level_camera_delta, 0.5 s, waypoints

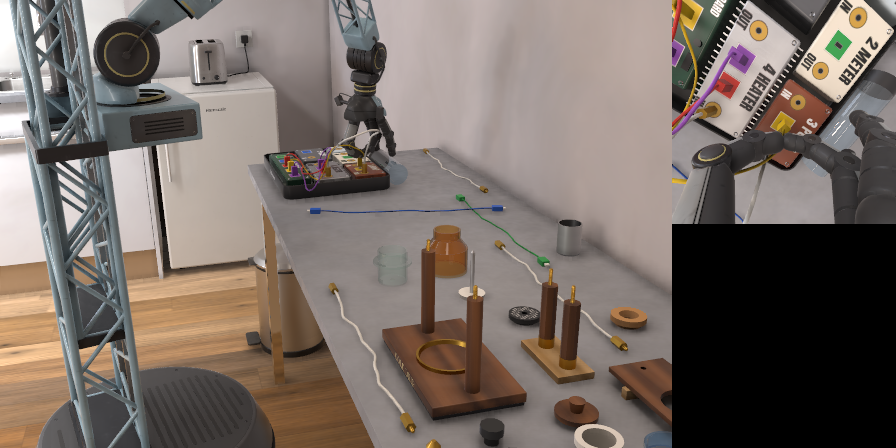R 55 512 2010, -6 99 11, 70 -4 71, 0, tips 0 -11 159, 30 94 176, 0 7 162, -30 95 176. Base. Camera 599, -1 33 94, 100 3 0

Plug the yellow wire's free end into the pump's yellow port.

R499481504498524499500t500507496i500501500m500490494r500499500 B500500500
